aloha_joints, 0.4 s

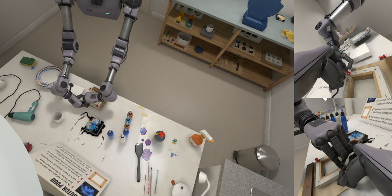R joints 34 -6 53 45 -77 -14, 562 -36 787, -45 57 -69, 86 49 -15, 12, tips 16 27 108, 23 65 110, 5 43 73, -11 40 65, -27 37 59. L joints 35 -11 54 53 -82 -86, 564 -34 813, 2 -43 -90, -3 90 -43, 0, tips 21 -44 80, 21 -49 125, 5 -44 74, -11 -40 66, -27 -38 60. Torso joints 462. Base. Camera 1068 289 1914, -47 9 -88, -7 99 14
[0.620, -0.197, 0.947, 0.925, -1.437, -1.499, 0.00, 0.021, -0.044, 0.080, 0.021, -0.049, 0.125, 0.005, -0.044, 0.074, -0.011, -0.040, 0.066, -0.027, -0.038, 0.060, 0.593, -0.102, 0.931, 0.781, -1.339, -0.253, 0.13, 0.016, 0.027, 0.108, 0.023, 0.065, 0.110, 0.005, 0.043, 0.073, -0.011, 0.040, 0.065, -0.027, 0.037, 0.059, 0.462, 0.000, 0.000, 0.000]

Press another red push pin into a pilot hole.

[0.614, -0.195, 0.937, 0.917, -1.431, -1.510, 0.00, 0.021, -0.044, 0.080, 0.020, -0.039, 0.122, 0.005, -0.044, 0.074, -0.011, -0.040, 0.066, -0.027, -0.038, 0.060, 0.590, -0.103, 0.933, 0.780, -1.340, -0.252, 0.12, 0.016, 0.028, 0.108, 0.023, 0.065, 0.110, 0.005, 0.043, 0.074, -0.011, 0.040, 0.065, -0.027, 0.037, 0.059, 0.461, 0.000, 0.000, 0.000]
